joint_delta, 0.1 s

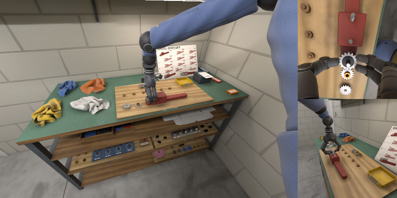R joints 126 22 -127 106 -61 26 -20, 753 -89 59, 1 0 -100, -99 -16 -1, 41, tips 0 -32 159, 15 32 161, -15 32 160. Torso joints 520. Camera 143 -14 510, 79 -9 -60, -12 -99 0

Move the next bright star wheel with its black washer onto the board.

R513501506497489515496485t500507497i500493498m500493498
